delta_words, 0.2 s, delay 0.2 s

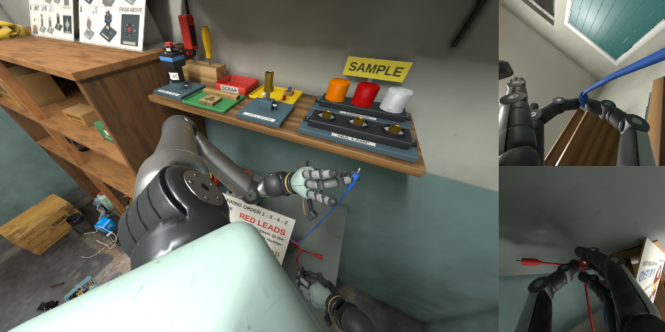R 207 769 210, -31 67 68, -94 -8 -35, 10, tips 0 -12 145, 23 -1 145, 0 15 147, -23 -1 145. L 207 261 241, 54 -66 -51, 82 28 51, 6, tips 0 14 130, 23 -89 140, 0 -9 132, -23 -78 145. Base. Head 61 43. Camera 810, 0 68 73, 100 0 0

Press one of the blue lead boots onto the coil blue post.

R right 0 tipaway 0 close 10t500505498i500500500m500489496r500500500 L right 1 up 7 near 2 tipnear 1 tipright 1 close 6t500481486i500500500m500526481r500500500 B500500500 E499500
